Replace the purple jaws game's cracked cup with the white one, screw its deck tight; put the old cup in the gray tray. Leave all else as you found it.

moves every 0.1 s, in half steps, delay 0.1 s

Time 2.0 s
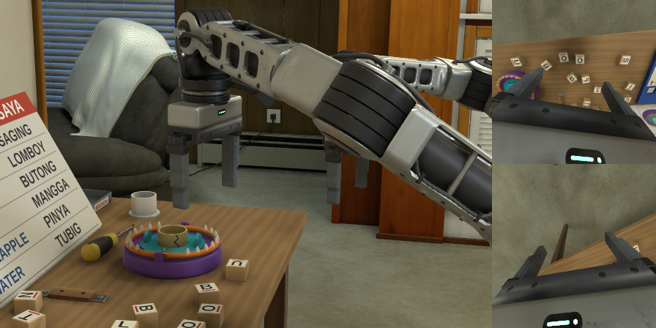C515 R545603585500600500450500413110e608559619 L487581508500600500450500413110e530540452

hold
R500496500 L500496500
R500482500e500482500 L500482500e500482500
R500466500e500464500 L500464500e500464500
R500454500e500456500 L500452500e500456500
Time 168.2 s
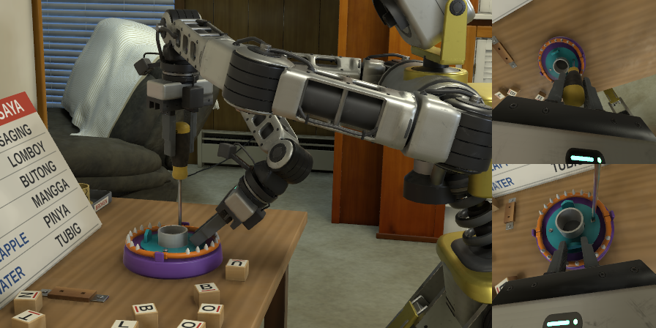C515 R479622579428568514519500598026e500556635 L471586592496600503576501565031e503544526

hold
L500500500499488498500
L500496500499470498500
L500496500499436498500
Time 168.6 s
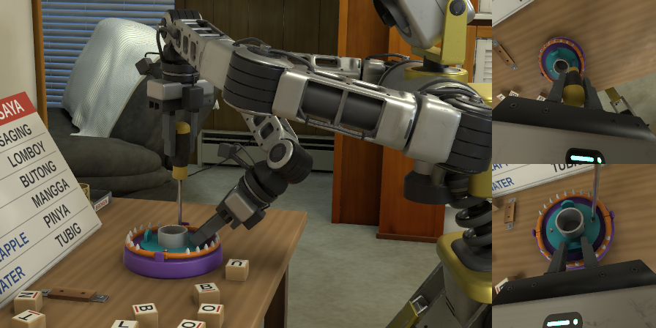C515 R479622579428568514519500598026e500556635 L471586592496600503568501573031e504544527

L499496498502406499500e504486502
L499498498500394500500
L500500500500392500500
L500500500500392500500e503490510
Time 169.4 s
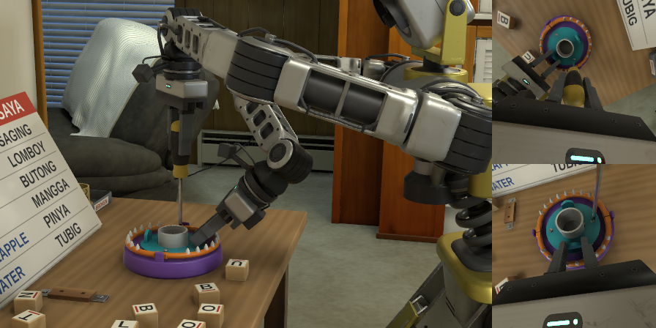C515 R479622579428568514519500598026e500555635 L471586592497600497425500566031e505540530

L500500500500390500500e505490509
L500500500500390500500
L500498500500392500500
L500500497500392500500e503492503
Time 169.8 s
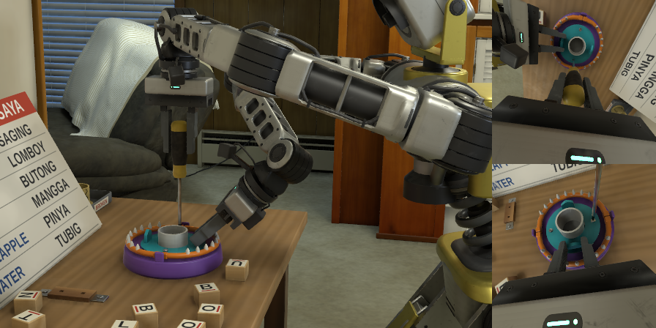C515 R479622579428568514519500598026e500556635 L471586592500600496400500500031e506539532

L502500499500390500500
L500500500500390500500e504490502
L500500500500392500500
L500500500500392500500
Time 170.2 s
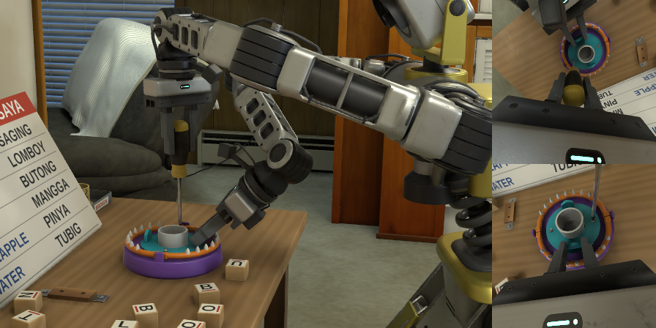C515 R479622579428568514519500598026e500556635 L471586592503600497433500426031e506537532

L500500500500392500500e503488495
L500500500500390500500
L500500500499390498500e506486495
L500500500502392499500
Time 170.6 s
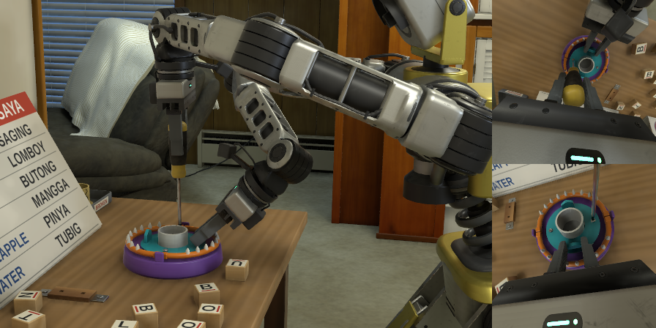C515 R479622579428568514519500598026e500556635 L471586592504600500510500401031e507534531

L500500500500396500500
L498504501500424500500e506488498
L500508500500464500500
L500506500499528498500
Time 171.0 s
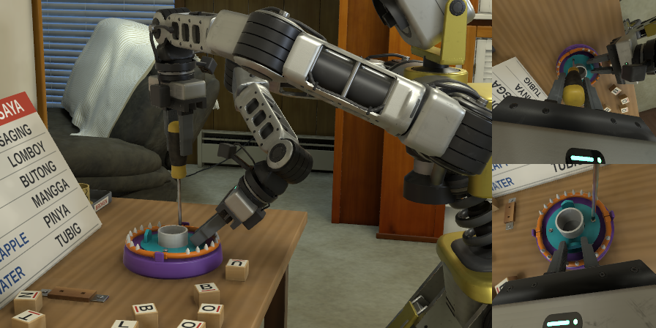C515 R479622579428568514519500598026e500556635 L471586592502600503569501427031e508532529

L500504500499586498500
L502504499499614498500e494516508
L502504499500618500500
L502504499499618498500
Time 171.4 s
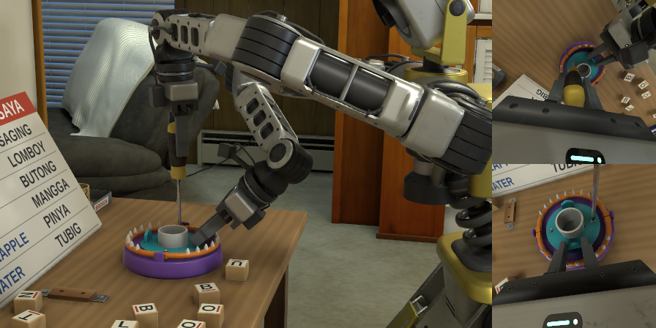C515 R479622579428568514519500598026e500555635 L471587592504600501502501400031e507535531

L499504498499618498500e496514508
L499504498499618498500
L499504498499620498500
L499504498499620498500e498510501
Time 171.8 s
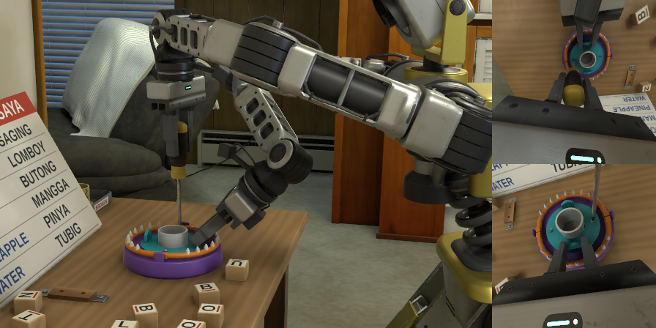C515 R479622579428568514519500598026e500556635 L471587592503600497424500435031e506538532

L500504500500618500500
L500504500500618500500
L499504498499618498500e498508494
L499504498499618498500
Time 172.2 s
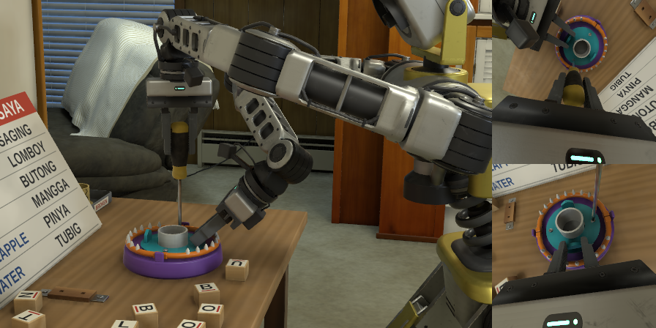C515 R479622579428568514519500598026e500556635 L471587592499600496400500507031e505539531

L500504500499618498500
L500504500499618498500e497508490
L500504500500618497500
L500504500500618497500
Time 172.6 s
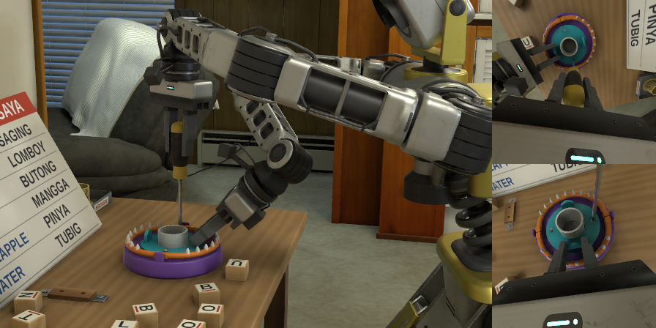C515 R479622579428568514519500598026e500555635 L471587592496600497442500582031e505541529

L500504500500618500500e495510488
L500504500500618500500
L500504500500618500500
L500504500500618500500e496510493
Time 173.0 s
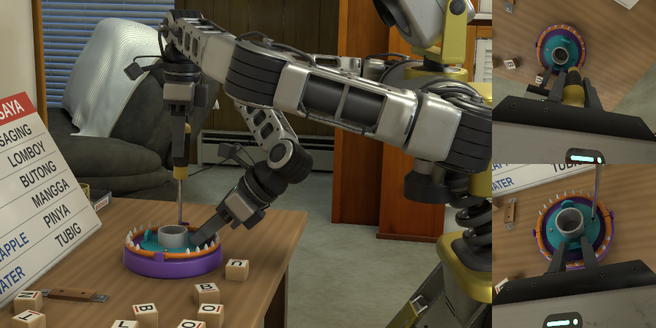C515 R479622579428568514519500598026e500555635 L471587592495600501537501593031e504544527

L500504500500610497500
L498504501500568497500
L500504500500524500500
hold
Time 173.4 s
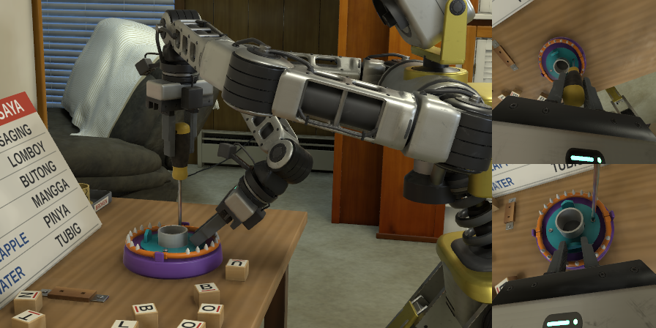C515 R479622579428568514519500598026e500555635 L470587592497600503578501562031e503545527

hold
L498500501500488497500
L500496500500468497500
L500496500500436500500e504488502
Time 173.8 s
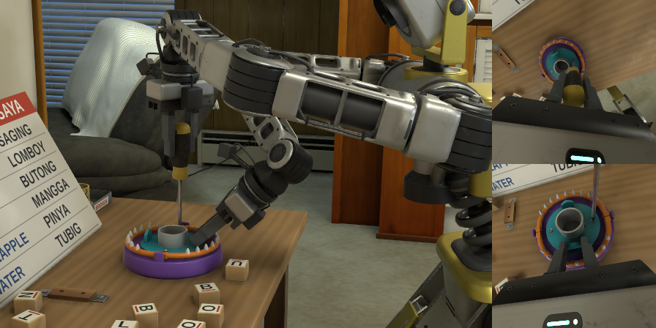C515 R479622579428568514519500598026e500555635 L470586592497600503571500570031e503544527

L500496500500408500500
L500498500500394500500
L499500498500390500500e504488507
L500500500500390500500
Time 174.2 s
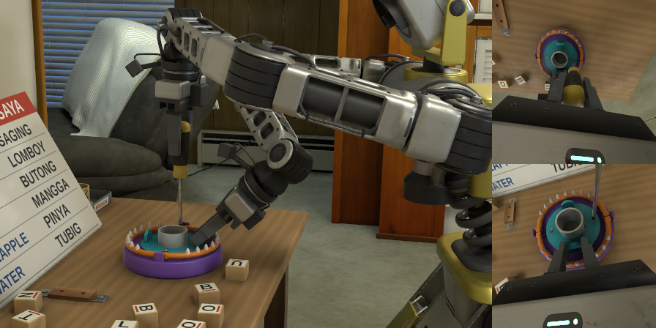C515 R479622579428568514519500598026e500556635 L471586592496600500513500599031e504542528

L500498500500392500500
L500500500500392500500e503490510
L499500498500390500500
L500500500500390500500
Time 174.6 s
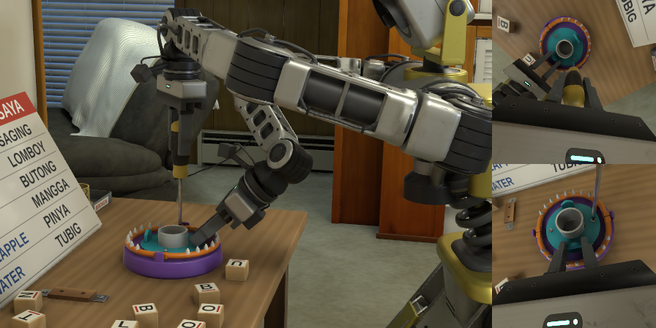C515 R479622579428568514519500598026e500555635 L470586592497600497428500569031e505540530

L500500500500392500500e505490509
L500500500500392500500
L502500499500392500500
L502500499500390500500e503492503
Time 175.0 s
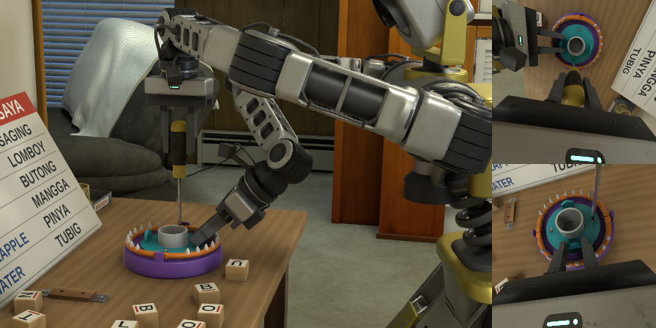C515 R479622579428568514519500598026e500556635 L471586592500600496400500504031e506539532

L500500500500390500500
L500500500499392498500e506490501
L500500500500392500500
L500500500500390500500
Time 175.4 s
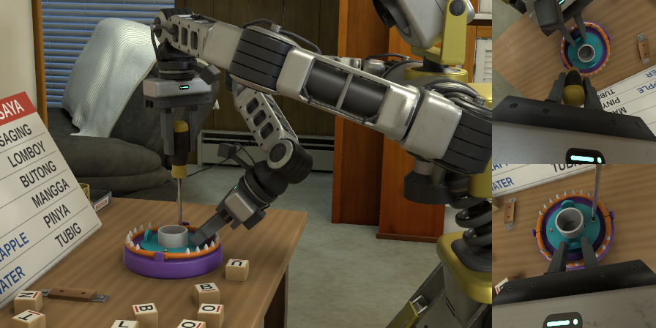C515 R479622579428568514519500598026e500555635 L471586592503600497430500429031e506537532

L500500500500390500500e503490495
L500500500500392500500
L500498500499392498500e507484496
L500500500499392498500
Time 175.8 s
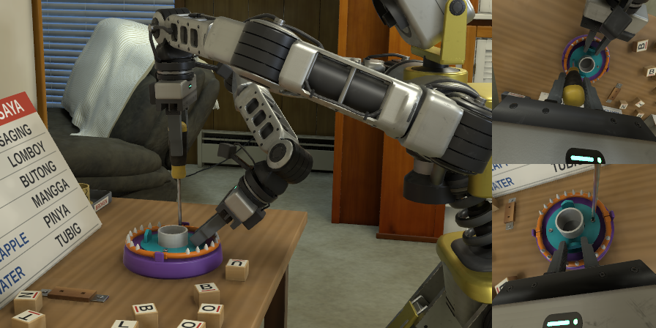C515 R479622579428568514519500598026e500556635 L471586592504600500505500400031e507534531

L500500500500396500500
L500504500500424500500
L500508500500462500500
L500508500500528500500e500500503
